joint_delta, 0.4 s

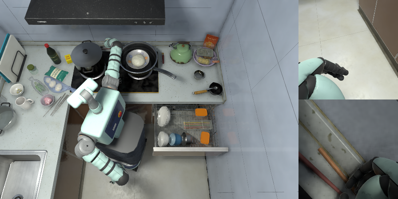R joints 47 96 -94 65 89 -27 82, 339 -767 815, 0 3 -100, 35 -94 -3, 3, tips 15 28 90, 15 51 92, 6 36 62. L joints -56 25 -28 94 107 44 16, -61 328 580, 61 -11 -78, 41 -80 43, 81, tips 13 10 103, 18 -89 104, 3 -89 105. Torso joints 238. Base. Camera -409 353 2390, 13 -40 -91, -95 -31 0

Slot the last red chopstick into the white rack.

R491477498479494504517501t500501499i500500500m500500500 B500500500
